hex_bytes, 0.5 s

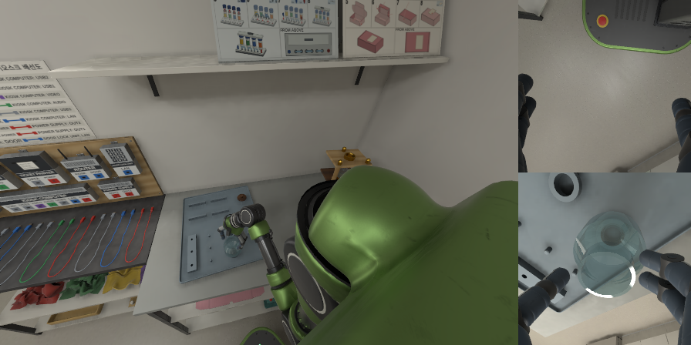R -124 736 387, -16 99 -7, 92 12 -38, 66, tips 0 -43 145, 12 41 147, -12 40 147. L -183 875 -216, -9 99 9, 72 13 -68, 126, tips 0 75 145, 12 -74 147, -12 -74 147. Base. Head -47 41. Camera 1617, 0 65 76, 100 0 0

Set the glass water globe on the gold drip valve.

8017FC80B800800800A6F80089A8008007667FF80076A7FF800800800800800800000800800800800800800800800800800800800800800
